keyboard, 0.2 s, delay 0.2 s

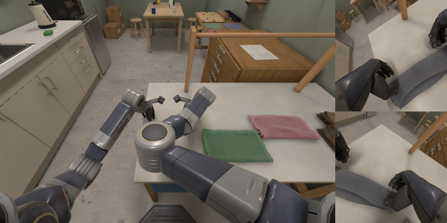R 98 569 453, -15 97 -21, -1 21 98, 36, tips 15 21 124, 21 72 125, 4 73 125, -12 73 122, -28 74 109. L -85 569 445, 15 97 -21, 0 -21 -98, 36, tips 15 -22 124, 21 -72 126, 4 -73 126, -12 -73 122, -28 -74 109. Base. Head 0 48. Camera 1416, 0 75 67, 100 0 0

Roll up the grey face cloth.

-
